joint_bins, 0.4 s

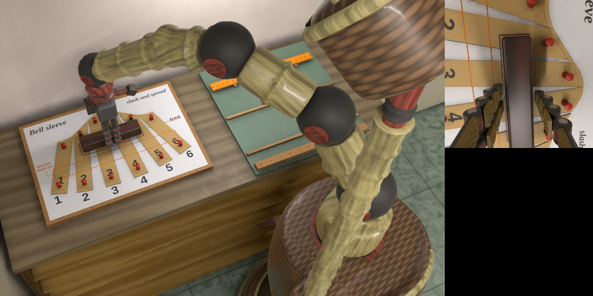R joints -22 35 26 68 -3 48 -49, 692 260 55, 6 -2 -100, 95 -30 6, 47. Torso joints 31. Base. Camera -182 636 1291, 42 -39 -82, -66 -75 3

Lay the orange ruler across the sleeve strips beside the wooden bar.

132 116 126 134 129 136 123 70 128 128 128 128
